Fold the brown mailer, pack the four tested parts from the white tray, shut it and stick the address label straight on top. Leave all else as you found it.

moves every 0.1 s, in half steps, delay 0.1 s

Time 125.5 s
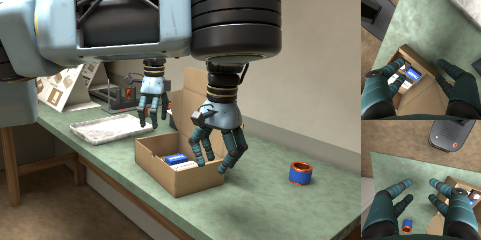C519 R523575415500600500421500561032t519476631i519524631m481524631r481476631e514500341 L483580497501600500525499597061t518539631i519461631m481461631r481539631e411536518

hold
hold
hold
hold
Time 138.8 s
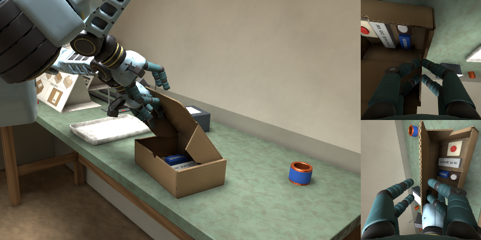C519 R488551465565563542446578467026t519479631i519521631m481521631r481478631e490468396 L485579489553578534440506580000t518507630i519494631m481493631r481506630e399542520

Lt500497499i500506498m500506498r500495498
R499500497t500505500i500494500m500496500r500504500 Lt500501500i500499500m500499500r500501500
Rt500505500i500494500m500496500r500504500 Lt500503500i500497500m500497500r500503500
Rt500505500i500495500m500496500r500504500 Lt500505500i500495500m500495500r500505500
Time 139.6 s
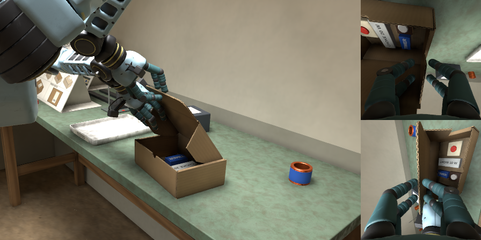C519 R488551465565563542446578467007t519487631i519510631m481513631r481486631e490468396 L485579489553578534440507579029t518525631i519479631m481478631r481522631e399542520

Ri500495500m500494500 Lt500498501
Rm500494500r500501500
Rt500501499i500499499m500499499r500502499 Lt500497500
Rt500509497i500488494m500489494r500514494
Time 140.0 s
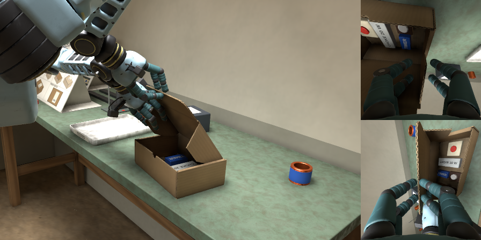C519 R488551465565563542446578467003t519485631i519505631m481507631r481487632e490468396 L485579489553578534440507579033t518525631i519476631m481476631r481524631e399542520

Rt500516493i500477486m500479487r500525487
Rt500519490i500471480m500474482r500531481
Rt500517491i500472480m500476484
L498496496
L486484491
L473468487502502501500
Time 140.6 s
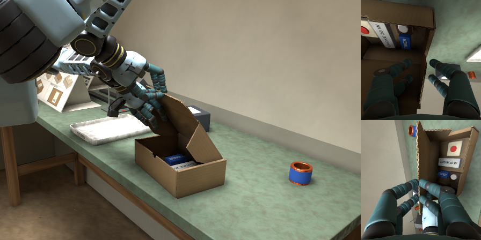C519 R488552465565563542446577467000t519490629i519503630m481503629r481490631e490469396 L485579489553578534440507579032t518524631i519476631m481476631r481524631e399542520

L463456484
L457450485502504501500
R498498496 L452452505500504507500
L447456531498508515500
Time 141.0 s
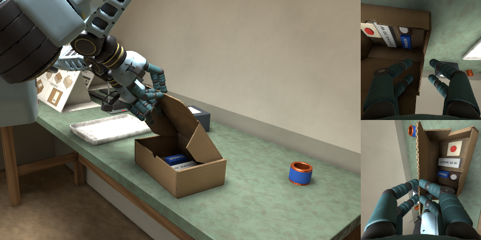C519 R488552465565563542446577467000t519490629i519503630m481503629r481490631e490469396 L481573487553578533440506580032t518524631i519476631m481476631r481524631e397540521

L445462557496510521500
L450466575495512527500
L484464573486510536500
L524460563479506544500
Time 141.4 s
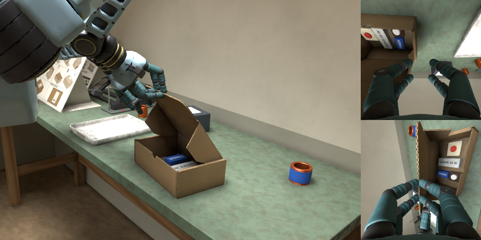C519 R488552465565563542446577467000t519490629i519503630m481503629r481490631e490469396 L473568493547583530444502583032t518524631i519476631m481476631r481524631e389534524

L566456545471504550500
L587456527468502551500
L572464510475502539500
L545476500
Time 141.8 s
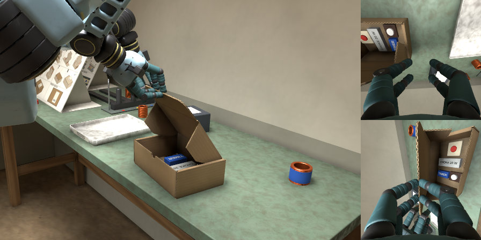C519 R488551465565563542446577467000t519490629i519503630m481503629r481490631e490468396 L478562502526595517446500584032t518524631i519476631m481476631r481524631e398530525

Rm500478485
hold
hold
hold
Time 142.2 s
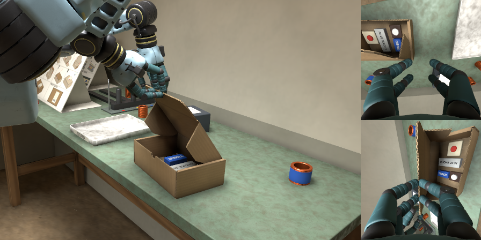C519 R488551465565563542446577467000t519490629i519503630m481503629r481490631e490468396 L484560502517598511447500584032t518524631i519476631m481476631r481524631e407529523

R499500494502500497500 L515510491483502494500t500506500i500494500m500493500r500506500
R499502494503500495500 L533524485464504489500t500518500i500482500m500482500r500518500
R498504496503500492500 L548534481449506484500t500523500i500477500m500477500r500523500
R498504496504500493500 L554540478440506483500
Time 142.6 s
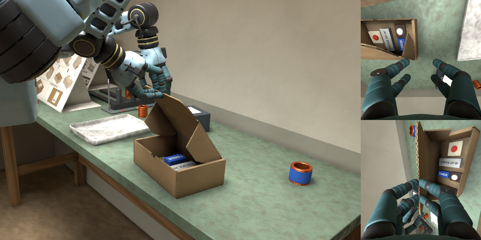C519 R488552465566562542447578467000t519490629i519503630m481503629r481490631e490468397 L486562501519598501448509585052t518535631i519467631m481467632r481533631e406530522

R498506496504500493500 L557540477438506482500
R498506496504500493500 L559542478436506481500
R498506496505500492500 L559544478437506479500
R498506496505500492500 L556548479439504480500
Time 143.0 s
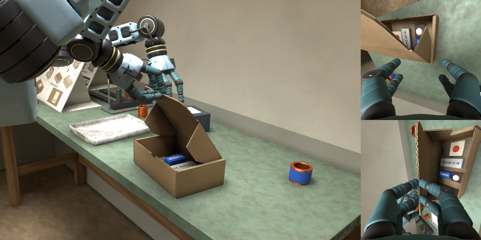C519 R487552464568559543450581469000t519489629i519503630m481503629r481490631e489469398 L495568497527592470453540579079t518548631i519453631m481453631r481547631e406535520

R498508496505500492500 L547554482451504483500
R498508496504500493500i500472480m500478487r500530481 L533560485465502487500m500499500
R498508496504500493500 L519562488
R499508497504500493500 L509560494490500496500
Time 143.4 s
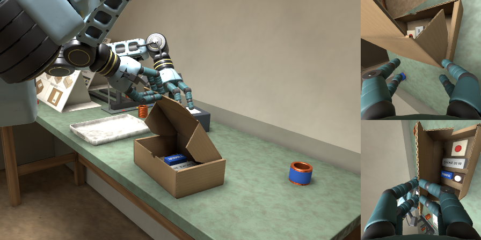C519 R487553464571555545453584471000t519489629i519502630m481503629r481490631e487469400 L502575494533579448458562567079t518548631i519452631m481452631r481548631e409542516

R499508497504500493500 L505554496
R499508497503500492500 L501548498
L501534498
R503504499502500497500
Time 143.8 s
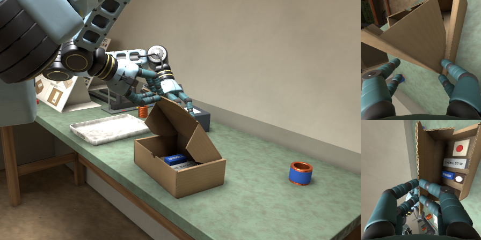C519 R486553464572551546457586473000t519489629i519503630m481503629r481490631e486470402 L503582494534577446459564565077t518546631i519452631m481452631r481545631e409545514

R504502500501500498500 Lr500505500
Lt501506501r500507500
Lt501508501r500509500
Lt501510501r500511500
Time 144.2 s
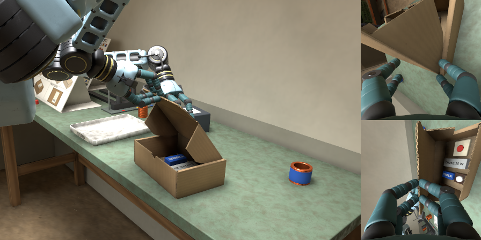C519 R486554463573550546457586474000t519489629i519503630m481503629r481490631e485471403 L503583495533578447458563566073t518542631i519452631m481452631r481541631e409544514

Lt501511500r500512500
Lt501512500r500513499
Lt501513499r500514499
Lt501514499r500515498
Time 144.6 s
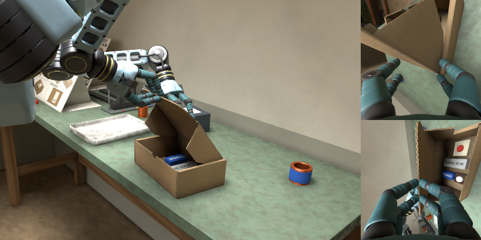C519 R486554463573550546457586474000t519489629i519503630m481503629r481490631e485471403 L503583495533578447459562566074t519543632i519452631m481452631r481543632e410544514

Re504506500 Lt501514499r500515498
Re534532495 Lt501515498r500516498
Re563564490 Lt500515498r500516498
Re583590484 Lt500516498r500517497
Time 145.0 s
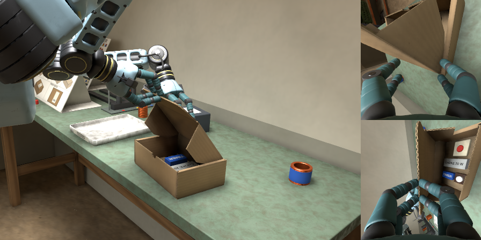C519 R486554463573550546457586473000t519489629i519503630m481503629r481490631e486471403 L503582494533578447459563566076t519545631i519452631m481452631r481545632e410544514

Re584608483
R503502502e577616480 Lt500516498r500517497
R493516496504500493500e549610498
R478540486511502483500e508596531
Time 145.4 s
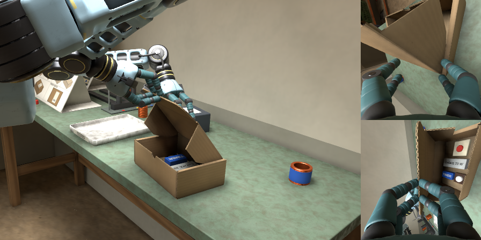C519 R486554463573551546457586473000t519489629i519503630m481503629r481490631e499485400 L503582494533578447458562566078t519547631i519452631m481452631r481547631e410544514

R471556482516502475500e477578554 Lt500516497r500517497
R475560484519500467500
R485556493520500468500m500479487r500530480
R497550501520500468500
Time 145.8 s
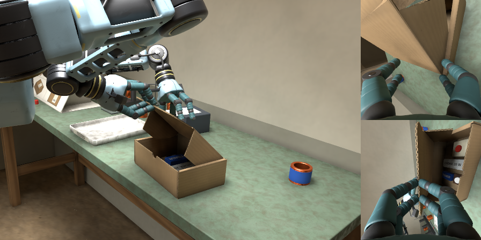C519 R482560460578537550468593480000t519489629i519502630m481503629r481490631e499498406 L503582494533578447459562566079t519548631i519452631m481452631r481548631e410544514

R507546507517500473500
R511544509513500475500
R514544511509500482500 Lt501514498
R515546514i500474481m500477484r500529482 Lr500513498
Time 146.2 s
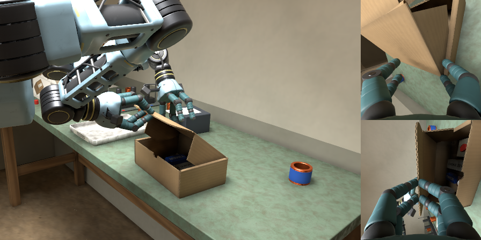C519 R481566460582521553482598489000t519489629i519502630m481502628r481490630e492505413 L503582494534578448459562567080t518549631i519452631m481452631r481550631e410544514

R520548517
R520550517e501542498 Lr500512498
R518552516498502503500e512552489 Lt501513498r500511498
R518556516494502506500t500515493i500471479m500474482r500528484e520560480 Lt501513498
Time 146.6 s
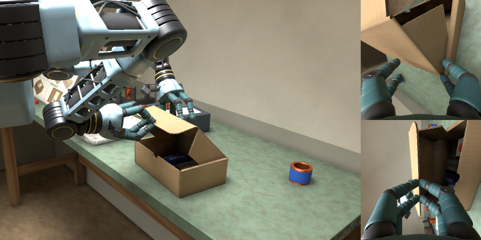C519 R483572461583516554486599492000t519491628i519504631m481504629r481491629e490510415 L503582494534578448459562567080t518549631i519452631m481452631r481550631e410544514

R516548512493502507500e521550478 Lr500511498
R512534510t500513494i500469477m500472480e514530485 Lt501513498
Ri500475483m500480487r500524487 Lr500510499
Rt500508497i500481488m500486492r500519490 Lt501513498
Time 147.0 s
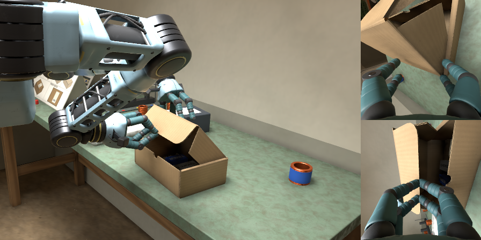C519 R484579462583520553483598490000t519493628i519501630m481500628r481493629e493517412 L503582494533578447459562567079t518548631i519452631m481452631r481549631e410544514

Rt500498503i500503501m500504503r500496501
Rm500503503r500496502
Rt500500502 L498526496494500498500
Rt500503501 Lr500510499
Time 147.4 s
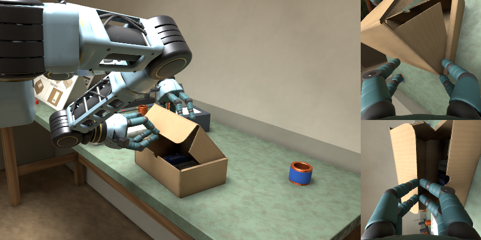C519 R484579462583521553483598489000t519490630i519505631m481504631r481489631e493518412 L503582494533578447459562566079t518548631i519452631m481452631r481549631e410544514

Rt500504500
R502502501t500505498i500491496m500492496r500509497 L502502501500500500500
hold
hold
